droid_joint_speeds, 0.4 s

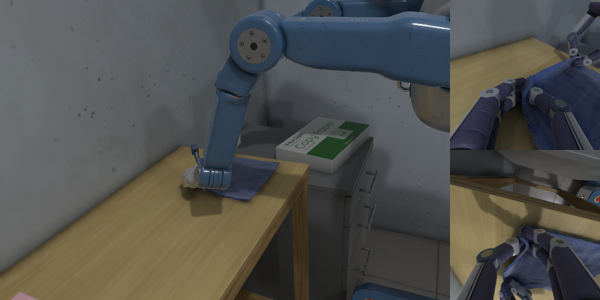R joints 101 -12 47 21 -48 164, 692 -51 155, 7 25 -97, -96 -23 -13, 0, tips 0 -7 146, 12 5 147, -12 3 147. L joints 103 5 82 122 -49 -72, 702 118 158, 65 -59 -47, -67 -74 0, 0, tips 0 5 146, 12 -6 147, -12 -5 147. Torso joints 700. Camera 156 868 664, 46 -78 -42, -88 -46 -11

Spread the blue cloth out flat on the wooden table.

[0.00, 0.00, -0.01, -0.01, 0.01, 0.01, 1.00, 0.000, 0.000, 0.000, 0.000, 0.000, 0.000, 0.000, 0.000, 0.000, 0.00, 0.00, 0.00, 0.00, 0.00, 0.00, 1.00, 0.000, 0.000, 0.000, 0.000, 0.000, 0.000, 0.000, 0.000, 0.000, 0.000]
